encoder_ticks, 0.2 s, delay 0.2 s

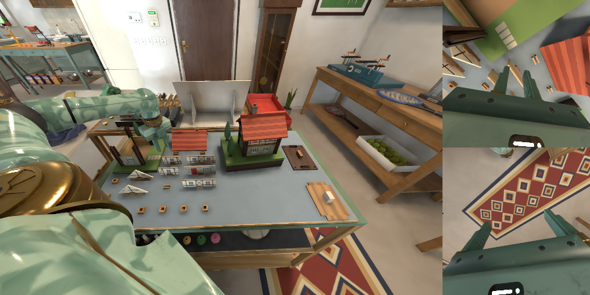R joints 50 133 -50 131 -90 84 -129, 230 -489 244, 1 -1 -100, 95 33 0, 110. L joints 98 96 -100 101 117 -95 -58, 351 558 108, 0 0 -100, 100 -4 0, 29. Torso joints 315. Base. Head 39 42. Camera 140 53 537, 58 47 -67, 63 -77 0
2621,3566,1476,3539,1022,3007,586,110,3160,3141,908,3199,3377,963,1383,29,315,0,0,2048,2495,2525

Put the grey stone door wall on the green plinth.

2622,3566,1475,3539,1022,3007,586,110,3124,3052,938,3320,3347,968,1860,29,315,0,0,2048,2495,2525
